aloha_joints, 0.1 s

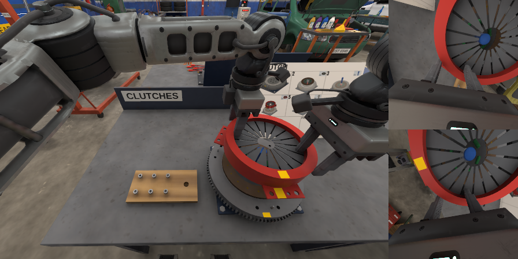R joints 94 74 -76 135 -76 102 -26, 295 -262 181, -1 0 -100, 100 0 -1, 52. L joints 104 -7 -92 74 -77 89 -9, 408 -117 183, 3 -1 -100, -100 0 -3, 53. Torso joints 421. Base. Head 0 44. Camera 123 -2 438, 72 0 -70, 0 -100 0
[1.815, -0.114, -1.604, 1.298, -1.352, 1.556, -0.162, 0.48, 1.638, 1.285, -1.320, 2.360, -1.320, 1.782, -0.462, 0.47, 0.421, 0.000, 0.000, 0.000, 0.000, 0.769]

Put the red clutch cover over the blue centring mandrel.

[1.778, -0.111, -1.621, 1.346, -1.369, 1.535, -0.234, 0.42, 1.589, 1.306, -1.347, 2.371, -1.415, 1.741, -0.386, 0.41, 0.422, 0.000, 0.000, 0.000, 0.002, 0.769]
